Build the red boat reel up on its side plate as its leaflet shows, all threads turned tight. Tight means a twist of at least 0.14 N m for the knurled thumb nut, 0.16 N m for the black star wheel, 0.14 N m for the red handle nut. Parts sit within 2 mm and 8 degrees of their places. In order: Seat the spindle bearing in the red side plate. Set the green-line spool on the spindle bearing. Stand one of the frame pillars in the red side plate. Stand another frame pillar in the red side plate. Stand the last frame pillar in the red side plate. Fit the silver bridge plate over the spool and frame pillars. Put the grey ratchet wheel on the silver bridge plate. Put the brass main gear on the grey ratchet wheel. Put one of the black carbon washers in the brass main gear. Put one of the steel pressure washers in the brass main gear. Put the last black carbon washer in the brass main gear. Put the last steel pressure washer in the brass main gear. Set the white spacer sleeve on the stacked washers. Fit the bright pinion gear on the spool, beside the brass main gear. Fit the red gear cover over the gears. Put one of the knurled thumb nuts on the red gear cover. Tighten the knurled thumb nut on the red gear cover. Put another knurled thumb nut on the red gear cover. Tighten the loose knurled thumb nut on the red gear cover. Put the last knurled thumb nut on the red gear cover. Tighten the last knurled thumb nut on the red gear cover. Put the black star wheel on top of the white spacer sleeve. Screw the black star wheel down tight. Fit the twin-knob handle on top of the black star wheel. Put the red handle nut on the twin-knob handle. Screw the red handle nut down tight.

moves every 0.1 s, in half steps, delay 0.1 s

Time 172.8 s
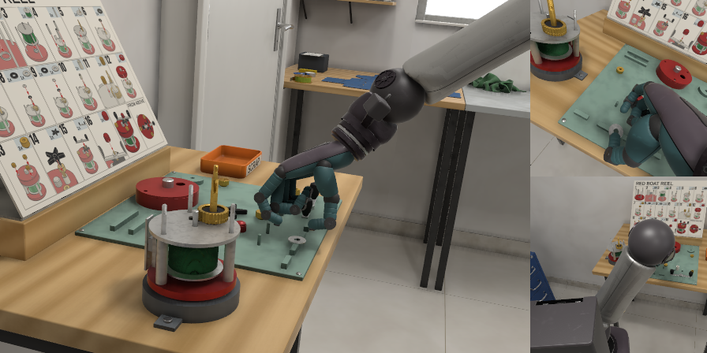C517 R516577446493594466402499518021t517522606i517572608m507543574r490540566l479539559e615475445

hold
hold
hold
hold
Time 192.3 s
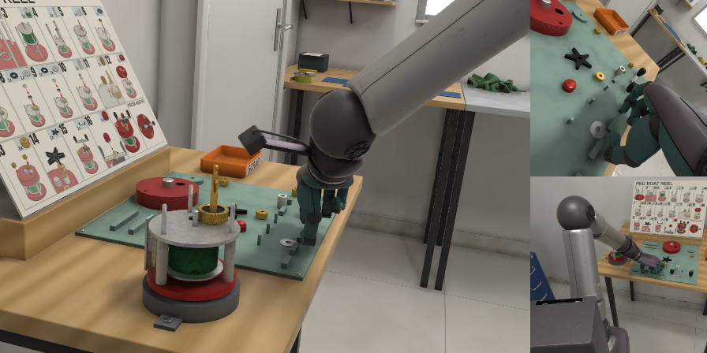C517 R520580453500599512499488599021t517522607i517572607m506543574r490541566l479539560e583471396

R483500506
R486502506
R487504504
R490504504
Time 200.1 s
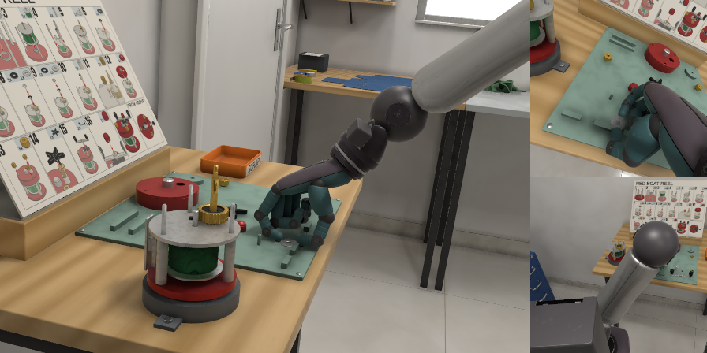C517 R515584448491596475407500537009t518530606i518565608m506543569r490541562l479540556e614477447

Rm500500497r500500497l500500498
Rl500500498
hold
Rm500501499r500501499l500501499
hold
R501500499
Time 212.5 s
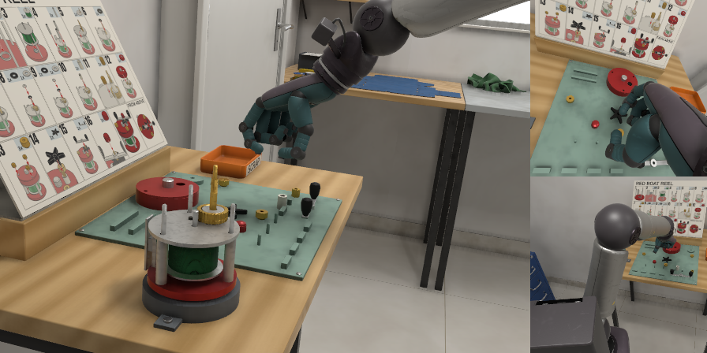C517 R506558462486596474415502552014t517526606i518568608m506543574r490540566l479539559e610469430

R531576596499450504500
R528570585499456504500
R522556565500466503500
R515544547499476501500
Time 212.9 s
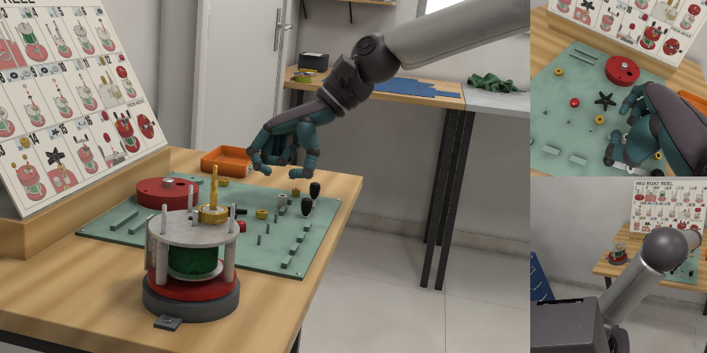C517 R511569477492595470404501527014t517526606i518568608m506543574r490540566l479539559e615483454

R511526528500486500500
hold
hold
hold
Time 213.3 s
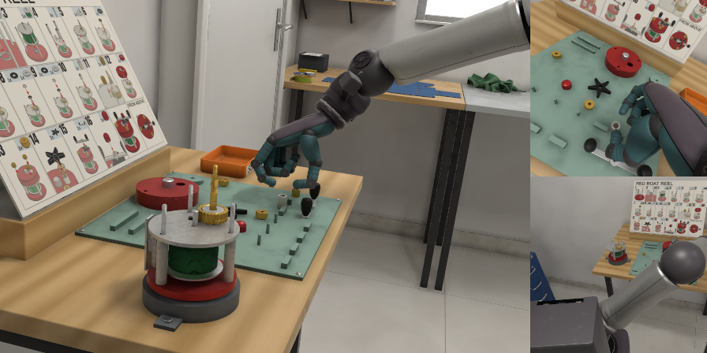C517 R513575483495595469401500517014t517526606i518568608m506543574r490540566l479539559e615490462

R501500499
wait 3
R501498496
R500498494
hold
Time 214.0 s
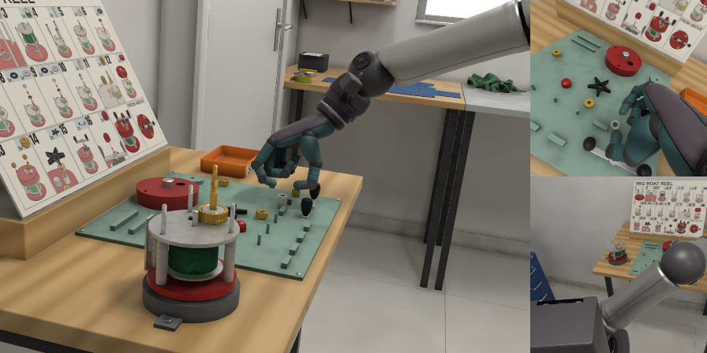C517 R513575483495595469401500517014t517526606i518568608m506543574r490540566l479539559e615490463

hold
hold
hold
R501514499501498501500
R500530497
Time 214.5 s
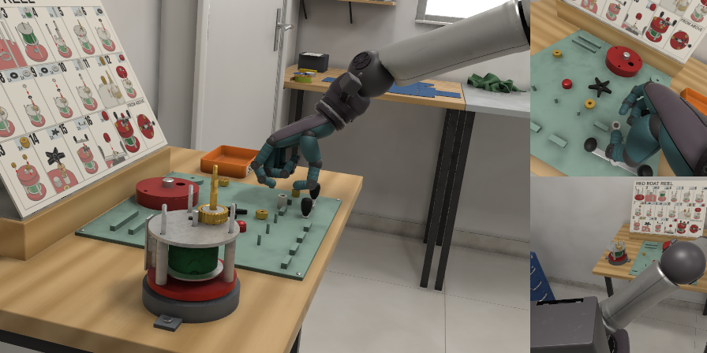C517 R513575483495595469401500517014t517526606i518568608m506543574r490540566l479539559e615490462

R500538497
R500534497
R500524497
R501512499
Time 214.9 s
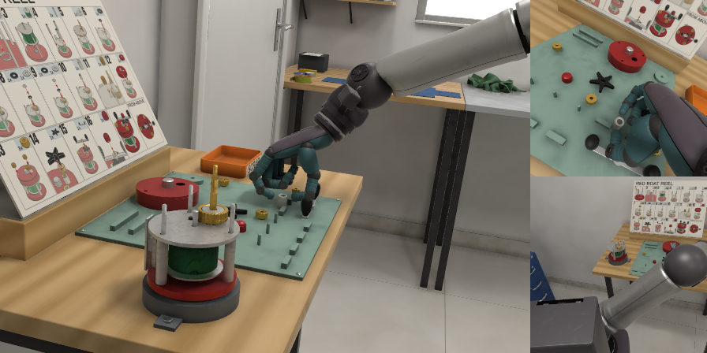C517 R513581483495595469401500516014t517526606i518568608m506543574r490540566l479539559e615492464

hold
Rt500505501i500495500
hold
Ri500495500
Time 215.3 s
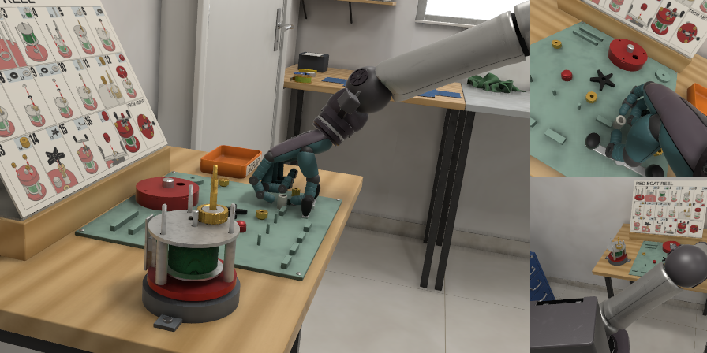C517 R513582483495595469401500516011t517528607i518566608m506543574r490540566l479539559e615493465

Rt501502500i501495500
Ri501495500
Rt501502499i501494499
Rt500503499i501494499
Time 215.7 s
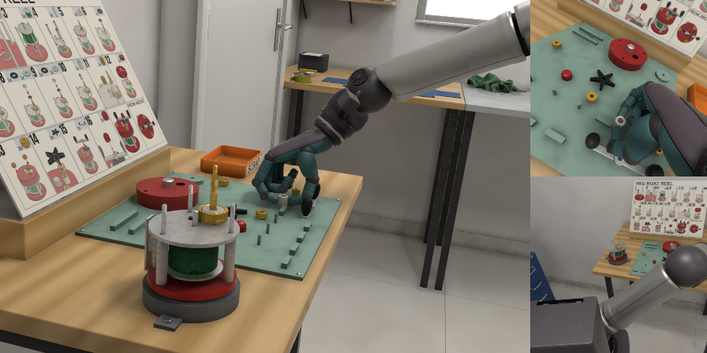C517 R513582483495595469401500516005t518531607i518560608m506543574r490540566l479539559e615493465

Rt500500499i500498499
Rt500503498i500497498m500500498r500500498l500500498
Rt500504497i500496497m500500497r500500497l501500497
Rm500500497
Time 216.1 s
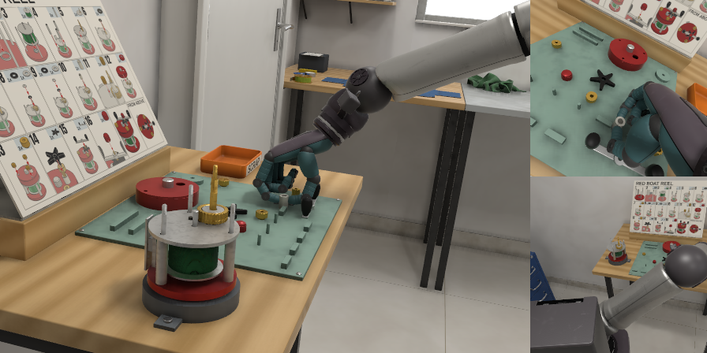C517 R513582483495595469401500516004t518532606i518558608m506543573r490540565l479539558e615493465

Rt500505498i501494497m500500497r500500497l501501497
Rm500500497r500500497
Rm500500497l500500498
Rt501504498m500500497r500500497l500500498
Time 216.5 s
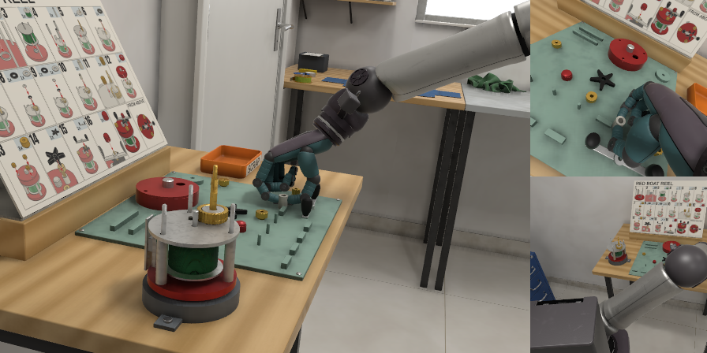C517 R513582483495595469401500516003t517533606i518558608m506544569r490540561l479540555e615493465

hold
Rm500500497r500501497l500501498
hold
Rm500500497r500501498l500501498
R501496499
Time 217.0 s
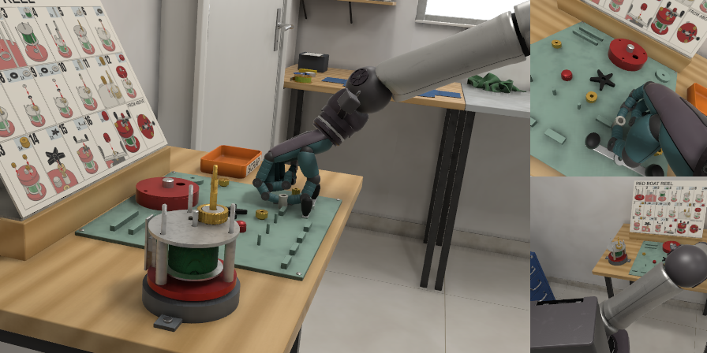C517 R513582483495595469401500516003t518533606i518558608m506544565r490541558l479540552e615493465

R501482496
R500464492m500501499r499501499l500501499
R494444475500496500500
R487432453500492500500
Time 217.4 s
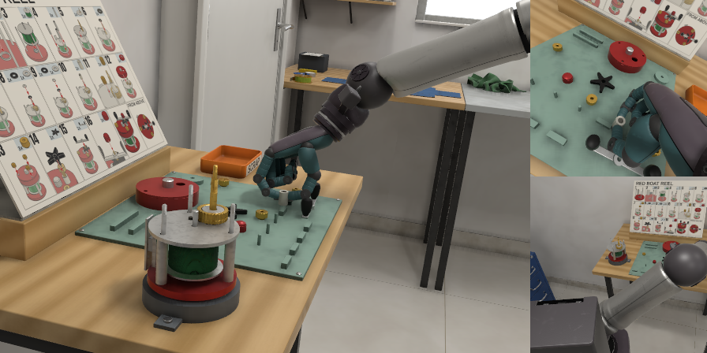C517 R513579482495595469401500516003t518533606i518558608m506544563r490542557l478541551e615492464

R478426426500488500500r500502499
R469424404500486500500
R465426388500484500500
R462430380500484500500
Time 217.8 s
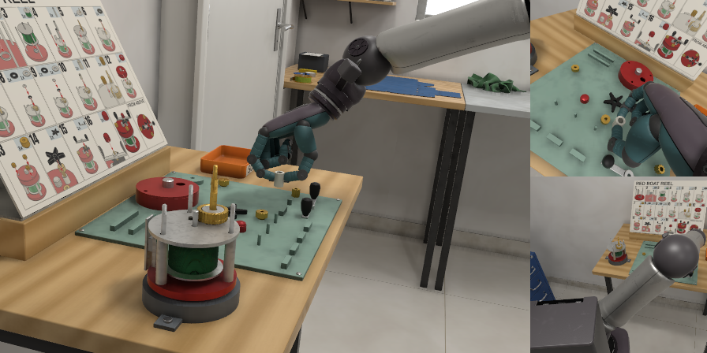C517 R509568472497595469401500510003t518533606i518558608m506545563r490543556l478542551e614486458

R462436377500482500500
R462438374500482500500
R461440373500482500500
R461442370500482500500
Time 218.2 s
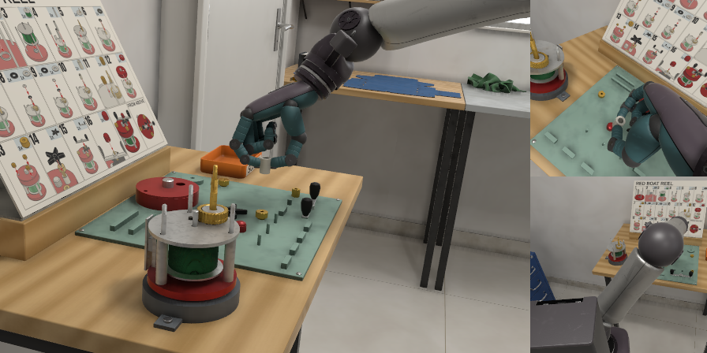C517 R503558453500595469400500501003t518533606i518558608m506545563r490543556l478542551e611480450

R461444370500482500500
R462446371500480500500
R461448373499482501500e469488469
R462450374499482501500e468490473
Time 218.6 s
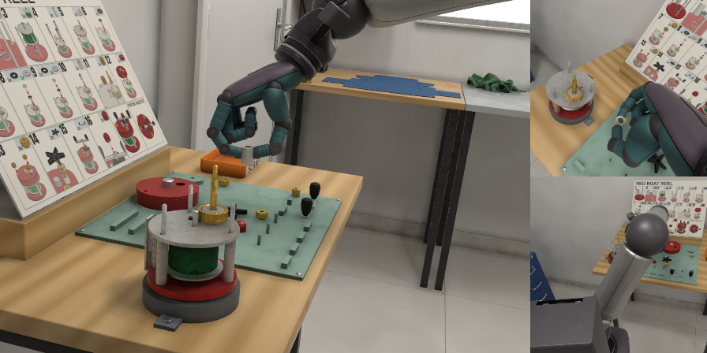C517 R497550433503595470400500491003t518533606i518558608m506545563r490543556l478542551e607476443

R465456385499484501500
R471464399500486500500
R478476421500488500500
R485488442
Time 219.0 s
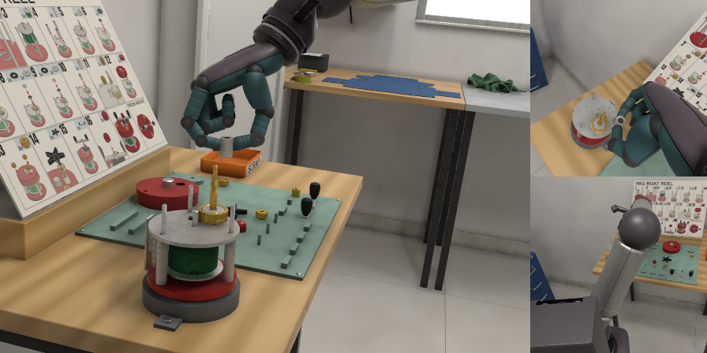C517 R491543416505595470402500483003t518533606i518558608m506545563r490543556l478542551e602474439

R492494466
R497498483499498501500
hold
hold
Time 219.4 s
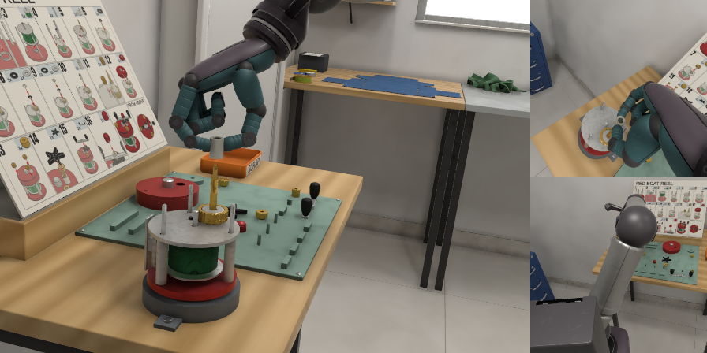C517 R490542410506595470402500480003t518533606i518558608m506545563r490543556l478542551e599474437

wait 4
R503498503
hold
hold
hold
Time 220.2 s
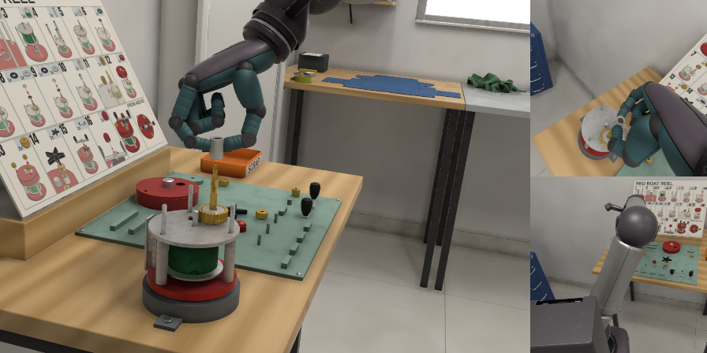C517 R490542411506595470402499480003t518533606i518558608m506545563r490543556l478542551e599474437

hold
R503500500
R506504500
R506508500
R506512500
R503512500
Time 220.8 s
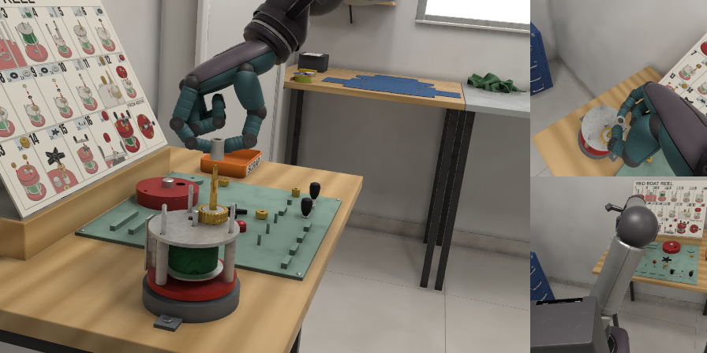C517 R490543411506595469402499480003t518533606i518558608m506545563r490543556l478542551e599474437

R501512501
R501512501
R503512500
R503514500
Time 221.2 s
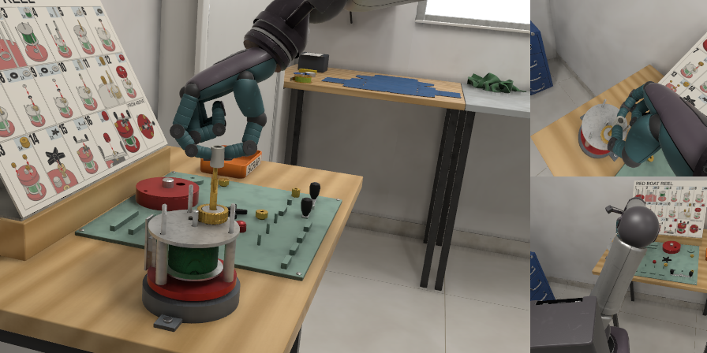C517 R490545411506595469402499480003t518533606i518558608m506545563r490543556l478542551e599475438

R503514500
R503514500
R503512500
R501510499
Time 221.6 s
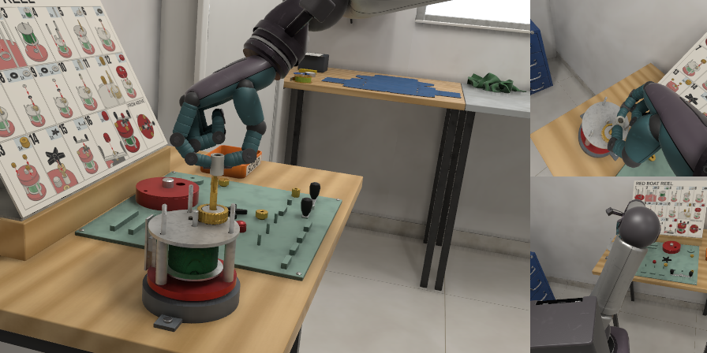C517 R490548411506595469402499480003t518533606i518558608m506545563r490543556l478542551e598475439

hold
hold
R503502500501500499500
hold
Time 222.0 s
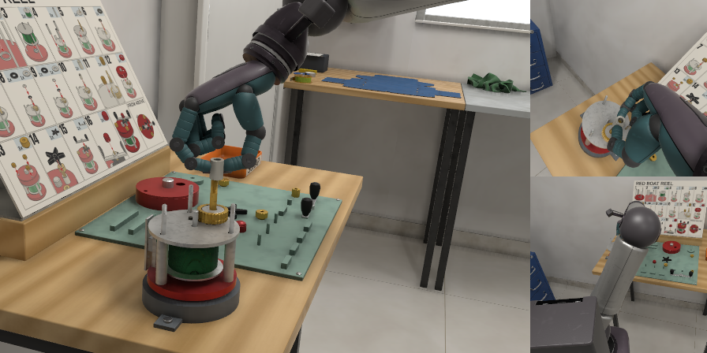C517 R490549411506595470402499480003t518533606i518558608m506545563r490543556l478542551e598475439

hold
hold
R503502497
R503502494
hold
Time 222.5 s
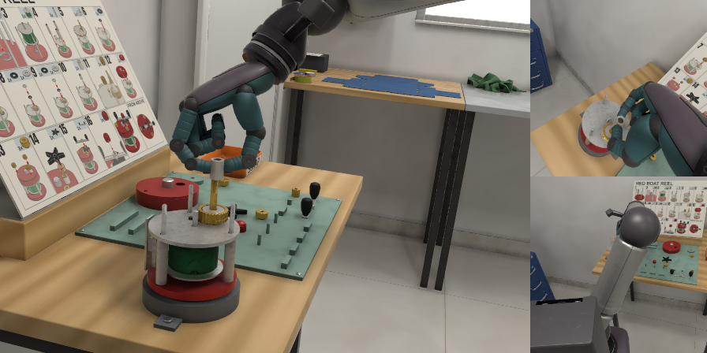C517 R490549411506595470402500480003t518533606i518558608m506545563r490543556l478542551e598475439

hold
R501500499
R500500500
R499500501t499504499i501493497
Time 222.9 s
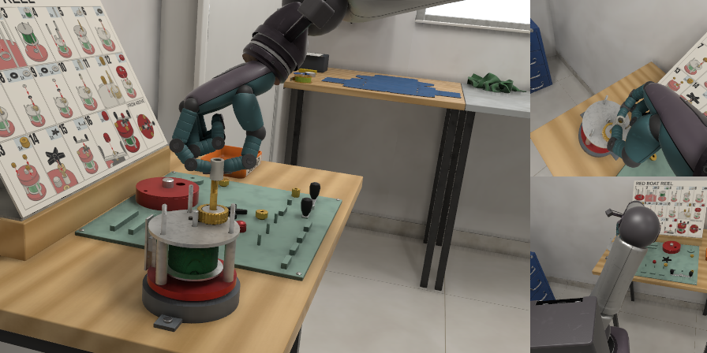C517 R490549411506595470402500480003t518533606i518558608m506545563r490543556l478542551e598475439

R500500503
R501500504
R504500504
hold
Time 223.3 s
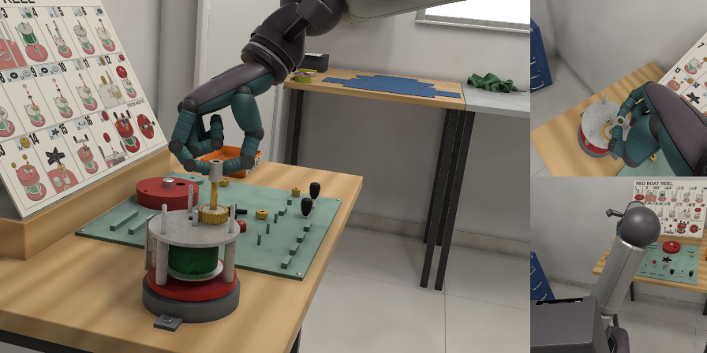C517 R490549411506595470402500480003t517533607i518558608m506545563r490543556l478542551e598475439

hold
hold
R504498499
R506498497
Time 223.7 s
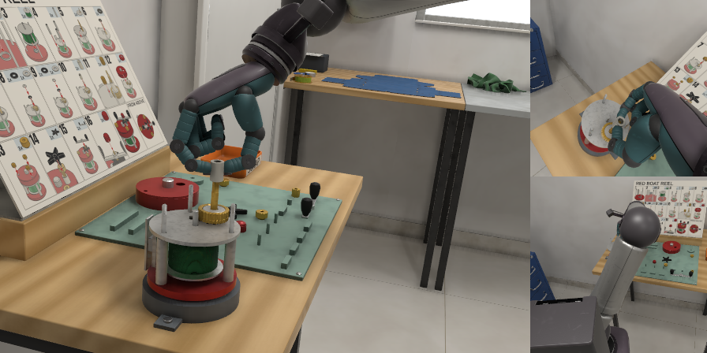C517 R490549411506595470402500480003t517533607i518558608m506545563r490543556l478542551e598475439

R506498494
R503498494
R500498497
hold
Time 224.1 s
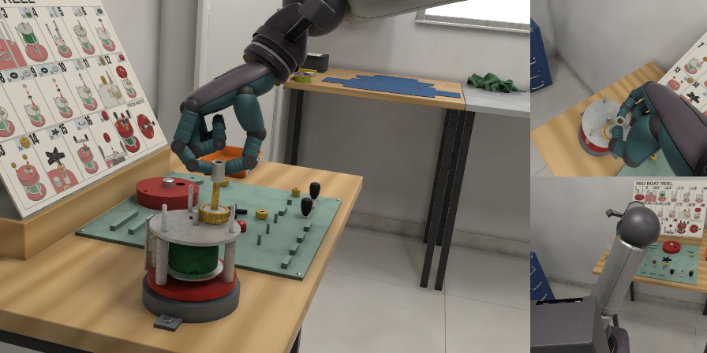C517 R490549411506595470402500480003t517533607i518558608m506545563r490543556l478542551e598475439

hold
hold
R503510500
R503522500
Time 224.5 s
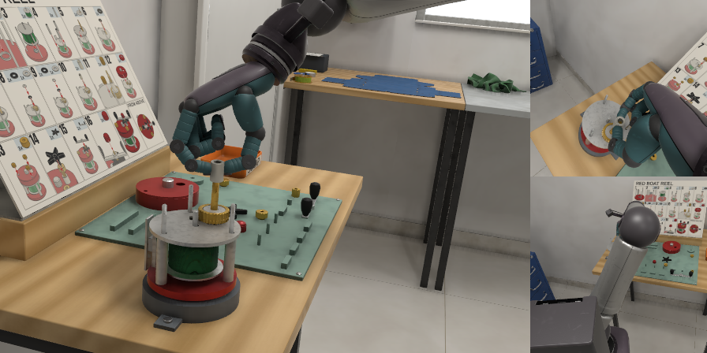C517 R490549411506595470402500480003t517533607i518558608m506545563r490543556l478542551e598475439

R503534500
R503538500
R503536500
R503530500t501503498i501495497
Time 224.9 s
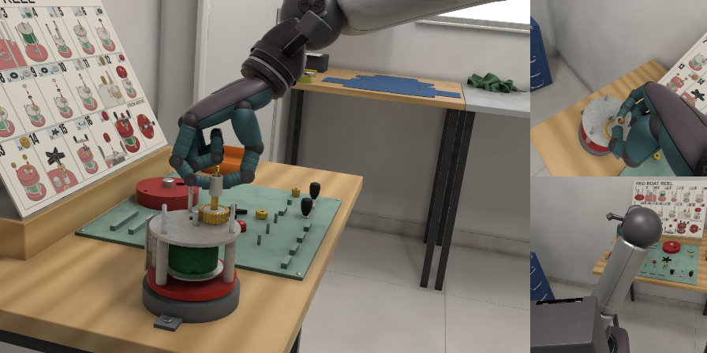C517 R490554411506595470402500480003t517533607i518558608m506545563r490543556l478542551e597476440

Rt500501499i500498499
R503510500t500499500i500501500
Rt500496501i500503500
Rt500494501i500505499
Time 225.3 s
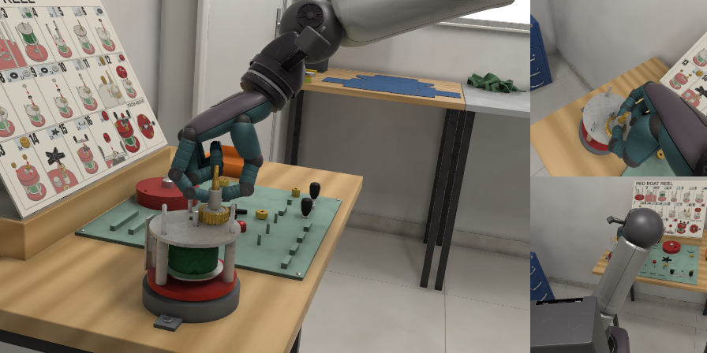C517 R490557411506595470402500480005t517533607i518559608m506545563r490543556l478542551e596477441

Rt500494500i499507499m500499505r500498504l500498504
Rt500498499m500500506l500499503
Ri499502500m500500506r500498507l501498506
Rm500500506r500499504l501499503
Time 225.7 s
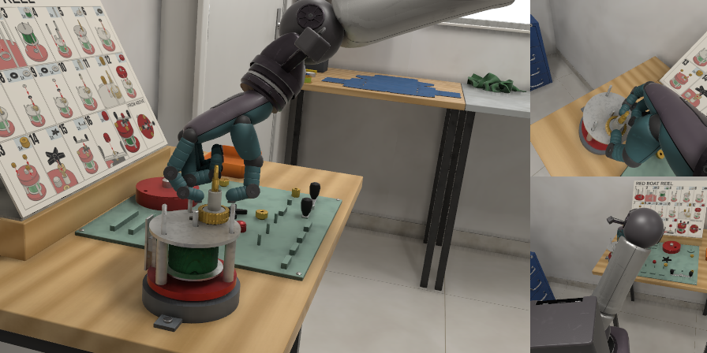C517 R490557411506595470402500480013t517527607i517566607m506544568r490541559l478540554e596477441

Rm500499505r500500504l500500502
Rr500500502l500500502
Rm500500502r500500502
Rr500500502
Rl500500502
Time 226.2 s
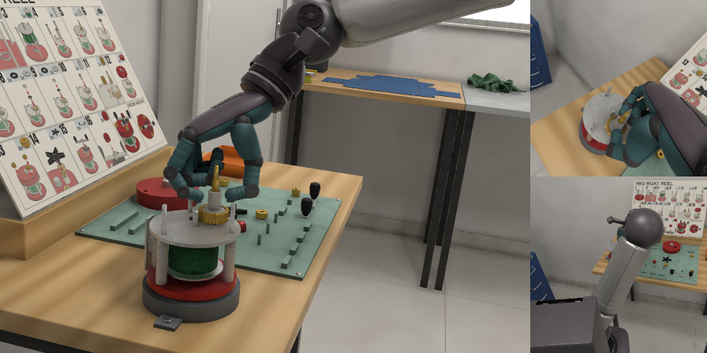C517 R490557411506595470402500480012t517528606i517566608m506543574r490541565l478539558e596477441

Rr500499501
R501494499r500499501l501500501
R501474499
R501450499
R503432500
R501426501
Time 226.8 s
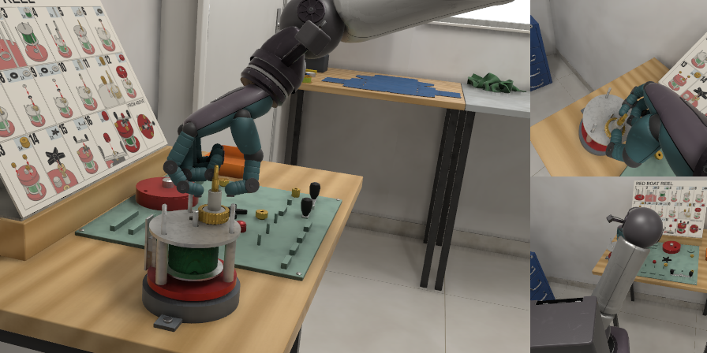C517 R490554411506595470402500480012t517528606i517566608m506543574r490540566l479539559e596476440

R503444500
hold
hold
hold
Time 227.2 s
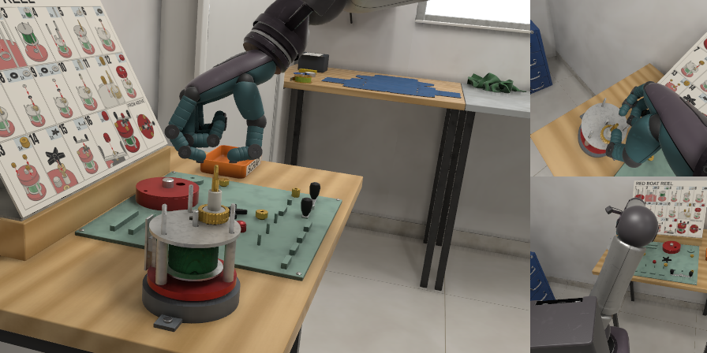C517 R490545411506595470402500480012t517528606i517566608m506543574r490540566l479539559e599474437

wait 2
Rt501500501i500501502
Rt501495508i498509511
Rt502480517i497524517
Rt501468516i498532513
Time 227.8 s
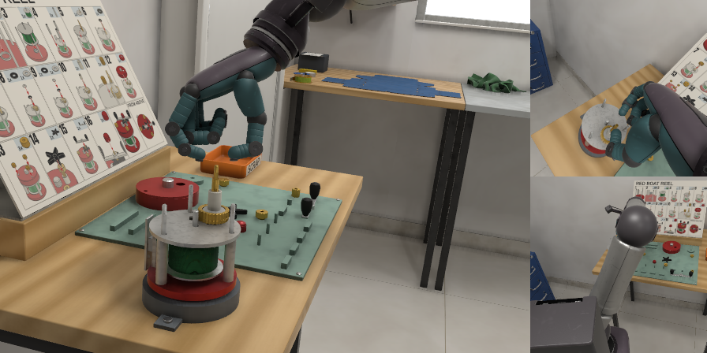C517 R490545411506595470402500480014t518527608i517568612m506543574r490540566l479539559e599474437

Rt498468508i500526505
hold
Rt497491499i501507499
Rt498495499
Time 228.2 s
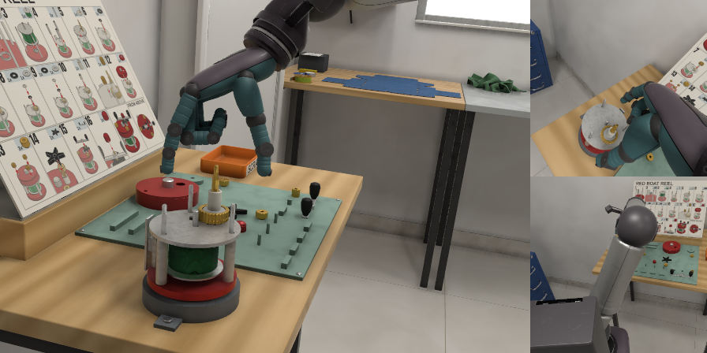C517 R490545411506595470402500480065t517492624i515602624m506544574r490540566l479539559e599474437

hold
Rt500499500
Rt500506501i499494501
R507494513501504501500t500517502i499483502
R513488530507512501500t500516501i500484501
R521490552513522501500t500512500i500487500
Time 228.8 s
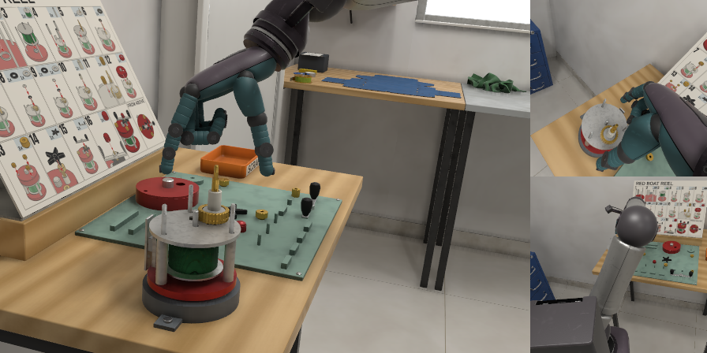C517 R490545411506595470402500480062t515494624i515598625m506544574r490540566l479539559e599474437

R528500574518532501500t500511500i500490500
R535512589521540502500t500514500i500488500
R538520601524544502500t500514500i500488500
R539526605525546500500t500511500i500488500
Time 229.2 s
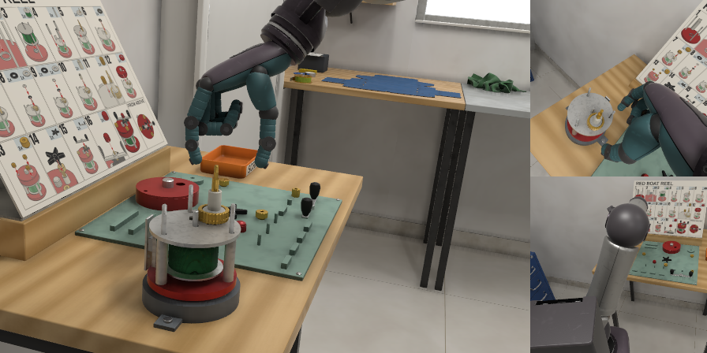C517 R494545421502597477400500494036t515511625i515581626m506544574r490540566l479539559e605470431

R538528606527546499500t500509500
R538532606527546496500t500507500i500495500
R538532606528546494500t500503500i500496500
R538534609527546493500t500500499
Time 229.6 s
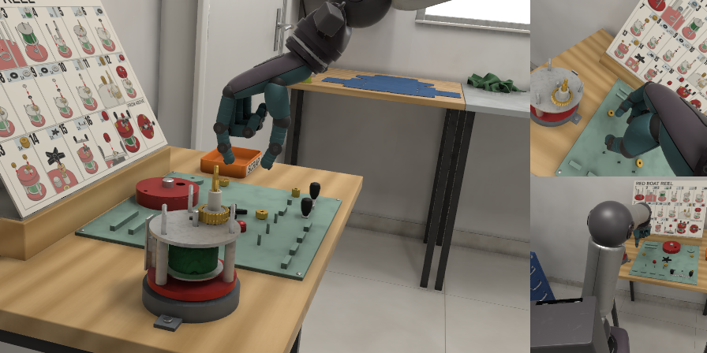C517 R499549438498600490402500519018t515524625i515570626m506543574r490540566l479539559e608467422

R538536609525548492500t501504499i501493499m500500499r500500499l500500499
R536536608524548490500t500502500i500498500m499500500r500501500l500499500e476502487
R536538608526548489500t500506499i500495498m500500499r500500499l500500499
R535538609524546487500t500500501i500502500m500500501r500500501l500500501
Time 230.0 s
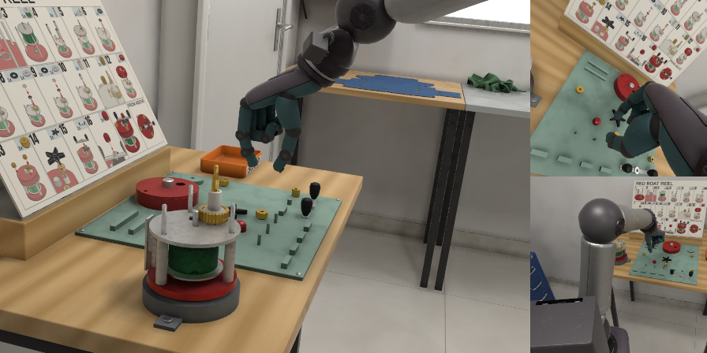C517 R505555455502600503410500543012t515527624i516565625m506543574r490540566l479539559e606466418

R533538610524546485500i500502500
R533538610523546483500
R533540610521548482500t500499500
R533540610521548482500
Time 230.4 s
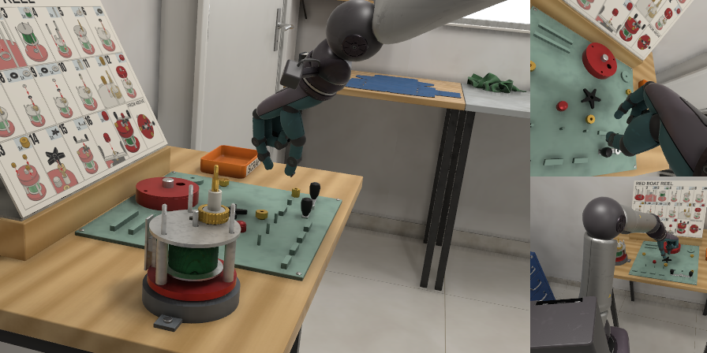C517 R510561472512598513423501563013t515527625i516566625m506543574r490540566l479539560e599468419

R532540609520548480500
R531538602517544480500
R526536592516538482500e435540536
R524530575513530484500
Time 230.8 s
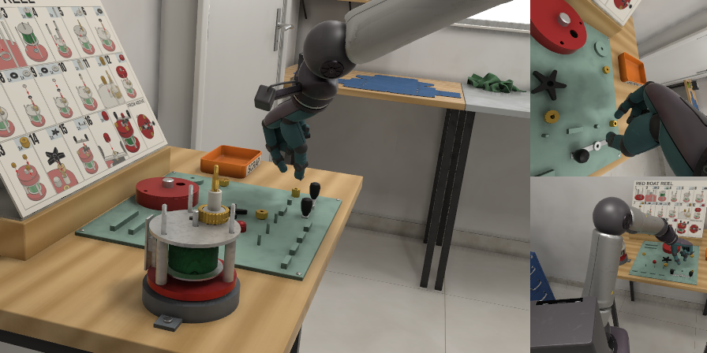C517 R516567489526595518441501581013t515527624i516566625m506544575r490540566l479539560e588472422

R518524555509524489500
R513514535
hold
R504502507
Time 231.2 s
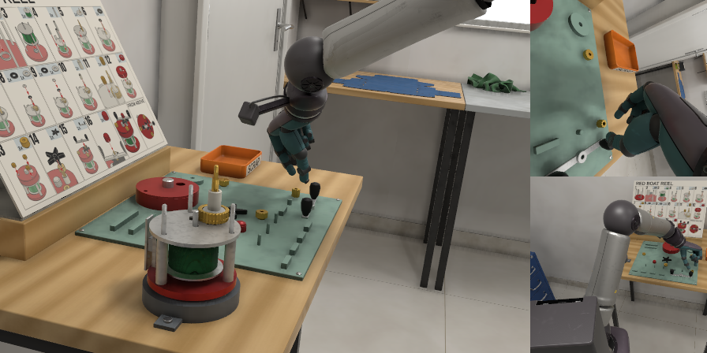C517 R519571499535592518453500588013t515527624i516566625m506544575r490540566l479539560e582477427

R503500503501502499500
hold
hold
hold
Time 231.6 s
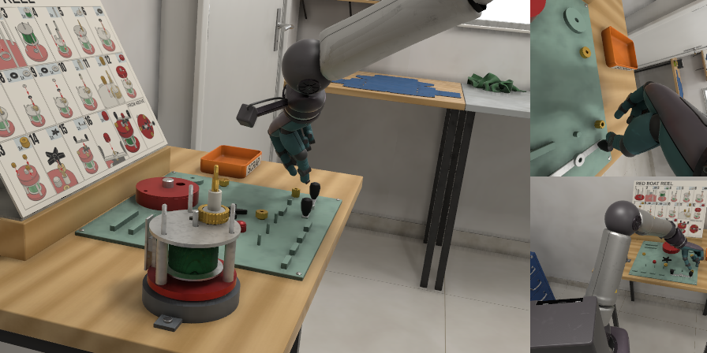C517 R519572500536591518455500589013t515527624i516566625m506544575r490540566l479539560e581478427

R501516499
R501532496
R501540496
R500536494
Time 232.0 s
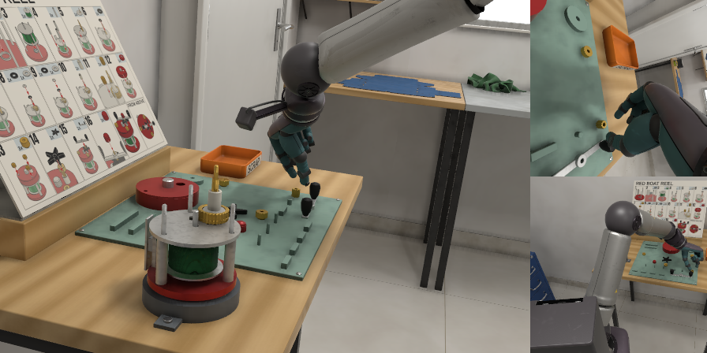C517 R519574500536591518455500589013t515527624i516566625m506544575r490540566l479539560e580478428

hold
R501512499
hold
Rt500506500i500497500
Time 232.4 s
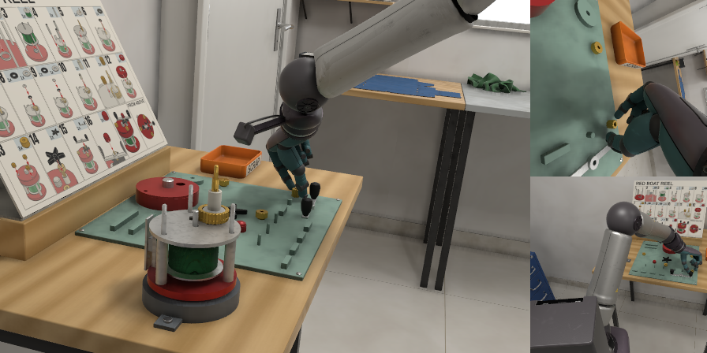C517 R519578499536591518455500589013t515527624i516566625m506544575r490540566l479539560e578480428

hold
Ri500497500
Rt500505500i500497500
Rt500504500i500497500
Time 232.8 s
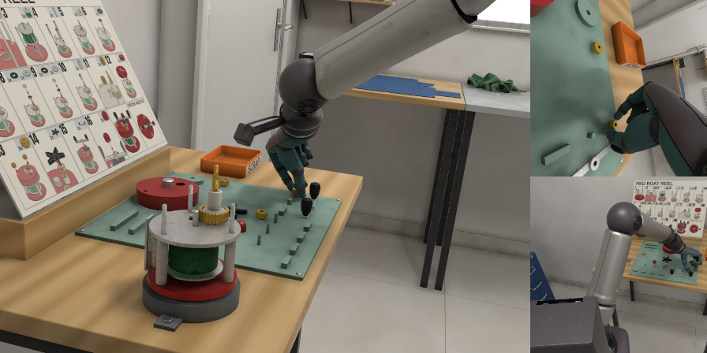C517 R519578499536591518455500589006t515532624i516563625m506543574r490540566l479539560e577480428

Rt500505500i500496500
Rt500500499i500496500
Rt500502499i499500500
Rt501508497i501494498m500500499r500500499l500500499
Rt501515496i502489496m500500497r500500497l500500497
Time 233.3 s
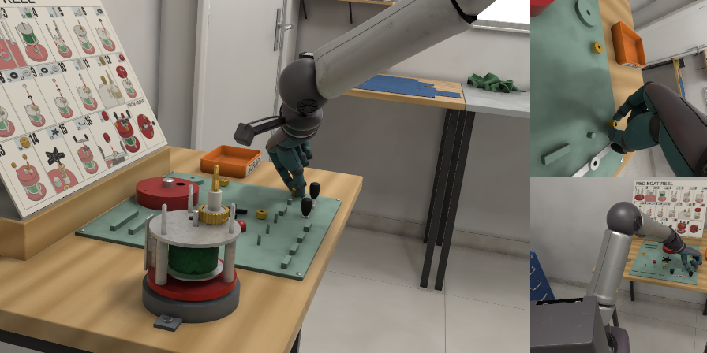C517 R519578499536591518455500589003t515534624i515561626m506543574r490540566l479539560e578480428

Rt502518494i503484494l501500497
Rm500500497r500500497
Rm500500497r500500497l501501498
Rt502511497i501490497m500500497r500500497l501500498
